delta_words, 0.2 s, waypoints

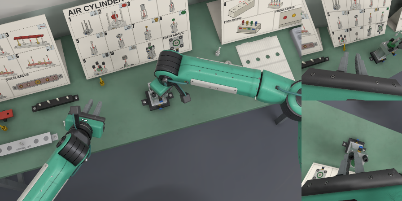R 47 1219 418, -1 100 0, -72 0 -70, 14. L -183 1182 355, 18 57 80, 97 1 -23, 19. Camera 1373, 0 95 30, 100 0 0

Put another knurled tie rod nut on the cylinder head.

R down 7 close 14 L right 0
